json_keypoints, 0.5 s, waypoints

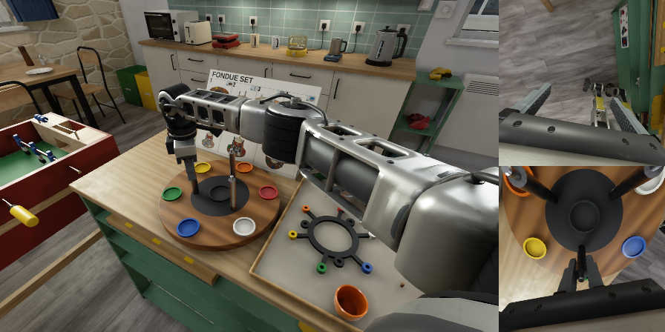R 615 -198 102, 0 0 -100, -93 36 0, 18. L 331 330 286, 0 0 -100, 0 -100 0, 110. Base. Head -34 37. Camera 113 -49 506, 66 -45 -61, -56 -83 0
{"right": {"points": [615.1, -197.9, 221.8, 632.8, -205.2, 101.8, 597.7, -191.8, 101.7]}, "left": {"points": [330.8, 330.0, 406.2, 330.9, 265.0, 286.2, 330.6, 395.0, 286.1]}, "base": [0.0, 0.0, 0.000], "head": [-0.599, 0.651]}

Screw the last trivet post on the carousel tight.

{"right": {"points": [613.7, -200.0, 222.6, 619.6, -208.4, 102.6, 608.4, -191.8, 102.6]}, "left": {"points": [330.0, 329.8, 406.6, 330.2, 264.7, 286.7, 329.9, 394.7, 286.6]}, "base": [0.0, -0.1, 0.000]}
